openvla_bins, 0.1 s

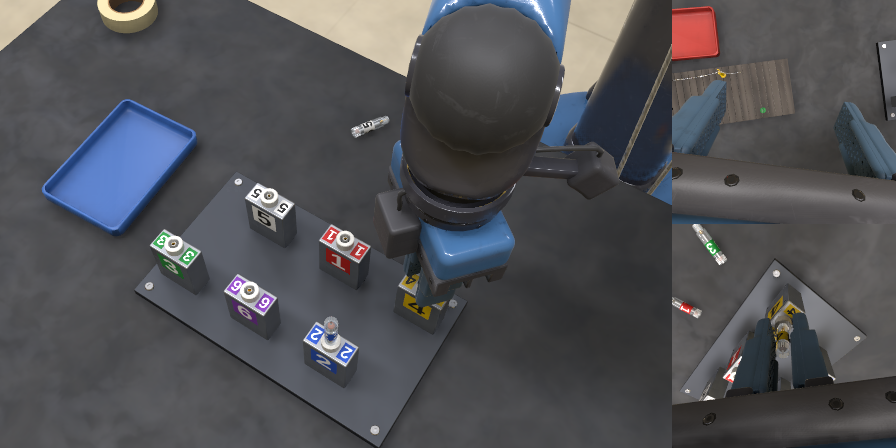R 72 40 570, -1 51 86, 28 83 -48, 17. L 261 102 404, -38 74 56, -64 -65 41, 94. Camera 595, 1 -51 -86

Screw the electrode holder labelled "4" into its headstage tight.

128 128 128 128 108 94 46 128 128 128 128 128 128 255
